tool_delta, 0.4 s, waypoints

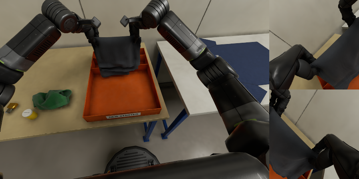R -6 306 554, -10 97 24, -39 -26 88, 4, tips 15 28 124, 21 47 124, 5 47 126, -13 48 122, -28 86 110. L -192 307 531, 4 97 25, -15 25 -96, 4, tips 16 -29 124, 21 -49 125, 2 -48 126, -13 -48 122, -27 -49 109. Base. Head -8 52. Camera 586, 0 81 59, 100 -1 0

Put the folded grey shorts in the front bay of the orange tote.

R504477538503500500496t504534486i497482491m500490494r500500500 L504522538498500500496t503462483i497521490m503510494r500500500l500499500 B500500500
